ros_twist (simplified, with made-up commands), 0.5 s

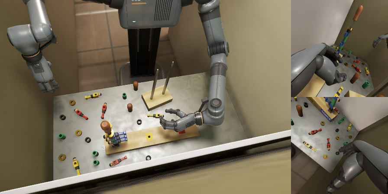R 324 -459 250, -37 -14 -92, 91 15 -39, 96, tips 17 -13 122, 29 106 123, 6 107 125, -18 107 121. L 524 34 162, -58 -69 -44, -73 68 -10, 32, tips 17 -23 123, 26 -71 124, 6 -71 124, -13 -40 66. Camera 770 -117 949, -40 8 -91, 10 99 4

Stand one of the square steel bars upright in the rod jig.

right_twist: {linear: {x: 0.000, y: 0.000, z: 0.000}, angular: {x: 0.00, y: 0.00, z: 0.00}}
right_gripper: {position: 0.096}
right_thumb: {thumb_x: 0.000, thumb_y: 0.000, thumb_z: 0.000}
right_index: {index_x: 0.000, index_y: 0.000, index_z: 0.000}
right_middle: {middle_x: 0.000, middle_y: 0.000, middle_z: 0.000}
right_ring: {ring_x: 0.000, ring_y: 0.000, ring_z: 0.000}
left_twist: {linear: {x: -0.062, y: -0.007, z: -0.010}, angular: {x: -0.27, y: 0.40, z: -0.48}}
left_gripper: {position: 0.032}
left_thumb: {thumb_x: 0.000, thumb_y: 0.000, thumb_z: 0.000}
left_index: {index_x: 0.000, index_y: 0.000, index_z: 0.000}
left_middle: {middle_x: 0.000, middle_y: 0.000, middle_z: 0.000}
left_ring: {ring_x: 0.000, ring_y: 0.000, ring_z: 0.000}
